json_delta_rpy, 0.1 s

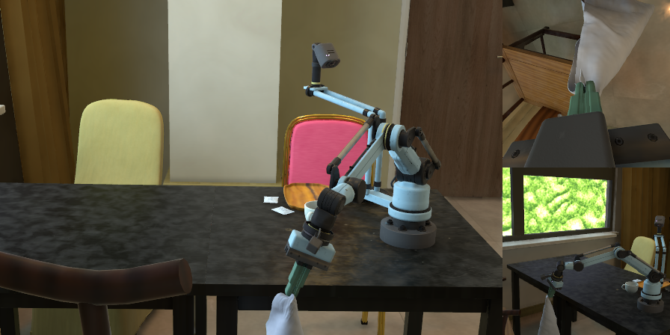R 580 189 70, 36 -12 -93, -76 54 -36, 2. Camera 1415 1206 717, -56 -79 -27, -82 57 2

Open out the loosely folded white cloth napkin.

{}
